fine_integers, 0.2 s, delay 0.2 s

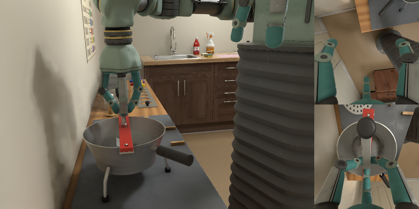R 624 -43 188, -2 -5 -100, -67 74 -3, 14, tips 0 -15 146, 14 8 146, -12 7 145. L 505 265 353, 0 0 -100, 0 -100 0, 142, tips 0 82 147, 71 -41 147, -71 -41 147. Base. Camera 824 493 362, -46 -84 -28, -87 48 -3
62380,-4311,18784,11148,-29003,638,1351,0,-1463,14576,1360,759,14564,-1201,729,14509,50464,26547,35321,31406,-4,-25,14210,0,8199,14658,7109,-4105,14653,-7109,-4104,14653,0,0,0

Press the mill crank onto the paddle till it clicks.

62407,-4321,17160,11089,-29009,719,0,0,276,13652,-673,-529,13241,719,-475,13280,50461,26576,35313,31413,1,-16,14210,0,8202,14656,7110,-4105,14652,-7110,-4105,14652,-3,5,-1
